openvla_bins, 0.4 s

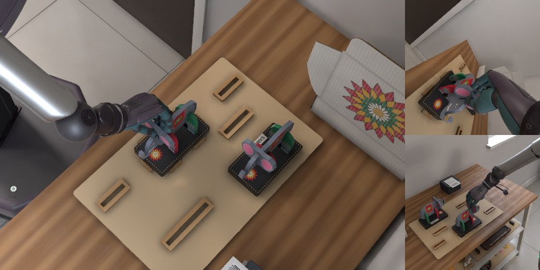R -101 -17 1282, 38 50 78, 57 -79 23, 5, tips 16 35 124, 22 56 125, 5 54 125, -12 52 121, -28 52 109. Camera 1318, 5 -41 -91

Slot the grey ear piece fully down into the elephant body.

128 129 130 119 120 131 0 128 128 128 128 128 128 128 128 128 128 128 128 128 128 128
